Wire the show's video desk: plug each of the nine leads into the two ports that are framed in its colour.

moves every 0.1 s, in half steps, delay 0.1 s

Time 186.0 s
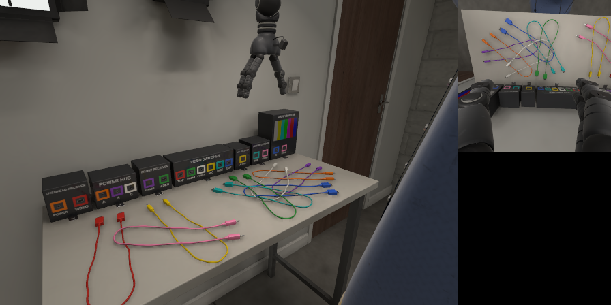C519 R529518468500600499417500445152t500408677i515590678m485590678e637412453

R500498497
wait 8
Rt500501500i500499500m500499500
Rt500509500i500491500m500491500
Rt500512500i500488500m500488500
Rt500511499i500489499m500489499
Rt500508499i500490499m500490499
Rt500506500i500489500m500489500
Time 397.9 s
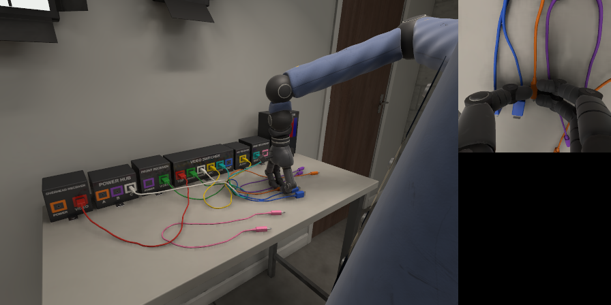C519 R547605451509599504467500594005t500485657i515512658m485513660e637477450

Rt500495502i500507503m500506501
Ri500507503m500503501
Rt500497502m500501500
R500502497t500497502i500507504m500499500
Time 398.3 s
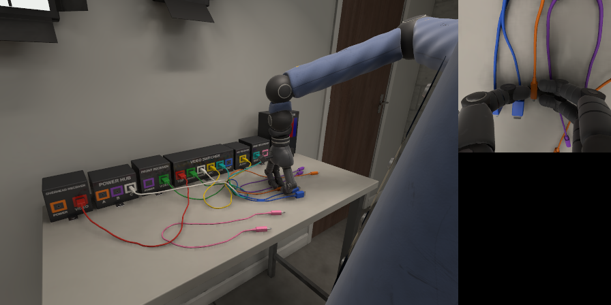C519 R547605451509599504467500594013t500481657i515515658m485519660e637477450

R492500494i500507504
R483498492t500497502
R486502492t500498502i500506504
R494506495i500505504
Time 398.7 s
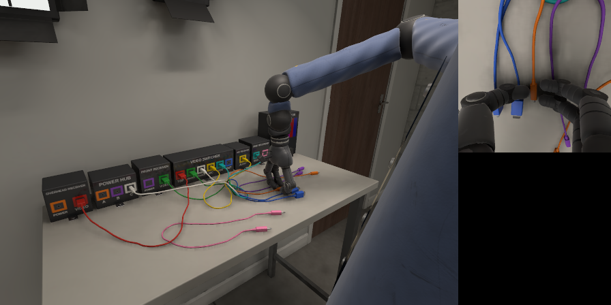C519 R545605451509600503467500594016t500479659i515519659m485518660e636477451

R498506496t500504501i500499503m500496500
Rt500505500i500497501m500495500
Rt500505500i500496501m500495500
Rt500504500i500496501m500495500
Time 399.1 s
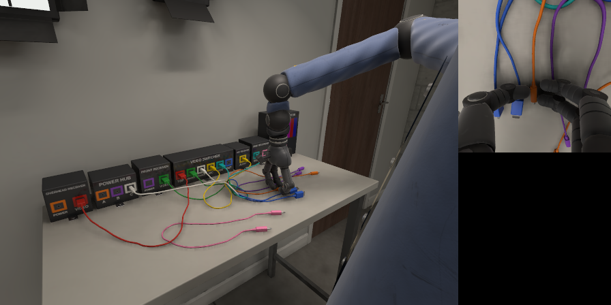C519 R544605450509600504467500594012t500482659i515518659m485515660e635477451

Rt500498500i500496501m500501500
Ri500496501m500501500
Rt500498500i500496501
hold
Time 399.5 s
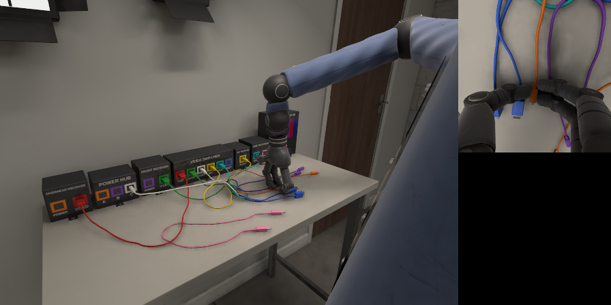C519 R544605450509600504467500594008t500483658i515513659m485514660e635477451

Ri500497502
Rt500503499i500499500m500497498
Rt500512494i500493496m500489494
Rt500520488i500486492m500483490
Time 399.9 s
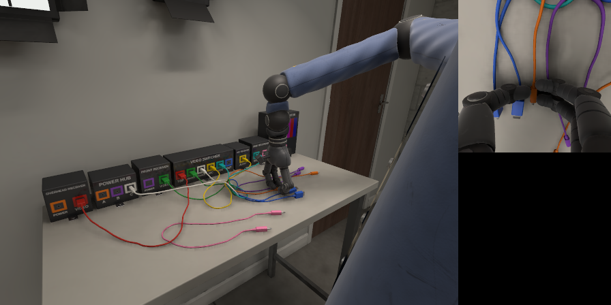C519 R544605451509600504467500594007t500483658i515510659m485514660e635477451

Rt500521487i500484491m500482490
hold
Rm500482490
Rt500521486i500484492
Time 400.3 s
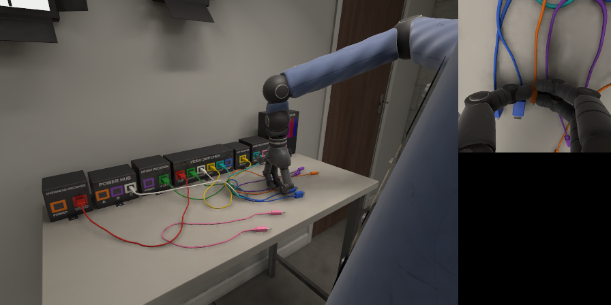C519 R544605450509599504467500594003t500485657i515509657m485512659e635477451

Rm500481490
R501500498
R501490498
R500478497
